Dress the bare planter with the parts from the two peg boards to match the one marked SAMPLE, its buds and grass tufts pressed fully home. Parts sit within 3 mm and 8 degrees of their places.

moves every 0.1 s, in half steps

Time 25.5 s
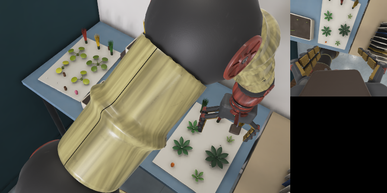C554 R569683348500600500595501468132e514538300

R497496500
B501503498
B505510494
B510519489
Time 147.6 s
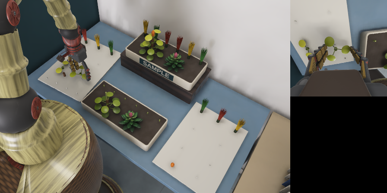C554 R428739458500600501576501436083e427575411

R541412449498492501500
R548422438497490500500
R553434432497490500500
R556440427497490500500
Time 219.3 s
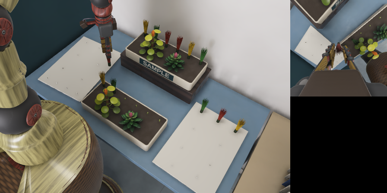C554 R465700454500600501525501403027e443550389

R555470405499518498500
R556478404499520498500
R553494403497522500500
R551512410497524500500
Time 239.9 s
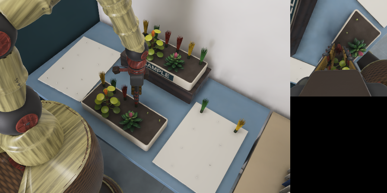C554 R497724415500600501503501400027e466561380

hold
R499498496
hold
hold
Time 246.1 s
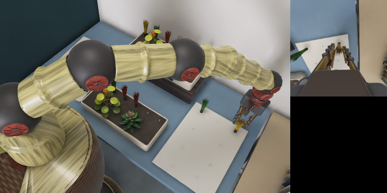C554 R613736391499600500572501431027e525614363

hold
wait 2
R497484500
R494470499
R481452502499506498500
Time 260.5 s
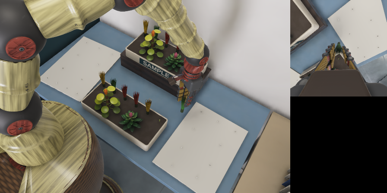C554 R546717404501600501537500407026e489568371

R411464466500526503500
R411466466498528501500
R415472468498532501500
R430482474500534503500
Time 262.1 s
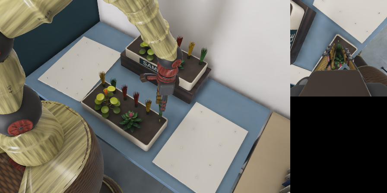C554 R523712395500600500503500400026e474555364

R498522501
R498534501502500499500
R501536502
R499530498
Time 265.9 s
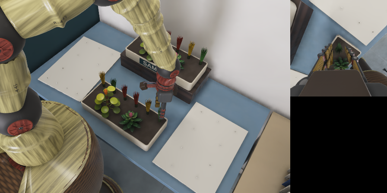C554 R523724396500600501503501400046e481563368

hold
hold
hold
R499484498
R496468498500500500540
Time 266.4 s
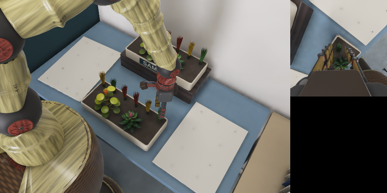C554 R524722396500600501503501400046e480562367

R488448497499498498540
R478436495499494498540
R465434495500480500540
R454442493498468501540
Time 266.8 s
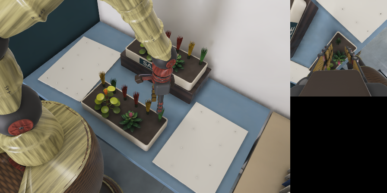C554 R518709395500600501513501401046e472553363

R443448492498462501540
R433450493498462501540
R428452491498464501540
R427456489498464501540
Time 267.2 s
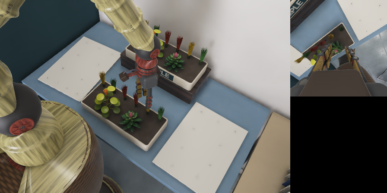C554 R504699393501600500540500408051e458544358

R423458487500464503540
R422460488500464503540
R436470490498462501540
R454484493498464501540
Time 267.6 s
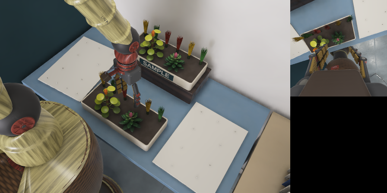C554 R489692391501600500564499423084e445537351

R475498494500476503540
R490506498500490503540
R499506498501498502534
hold
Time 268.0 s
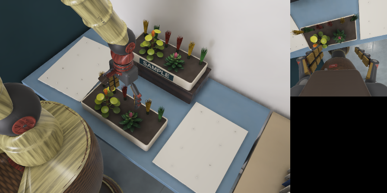C554 R487693391500600500570500428119e444537351

hold
hold
hold
hold
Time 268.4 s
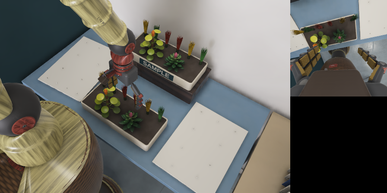C554 R486693390500600500569500428131e444537351

R502498499
R503498497
hold
hold
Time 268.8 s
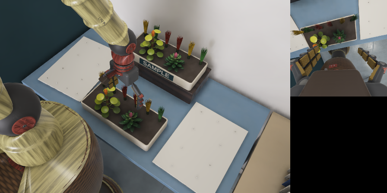C554 R487693390500600500569500428131e444537351

hold
hold
hold
hold
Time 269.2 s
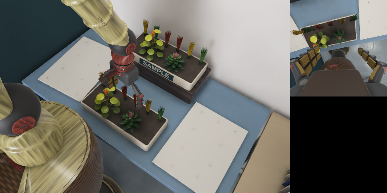C554 R487693390500600500569500428131e444537351

hold
hold
hold
hold
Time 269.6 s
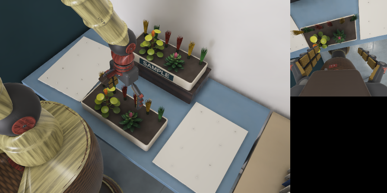C554 R487693390500600500569500428131e444537351

done
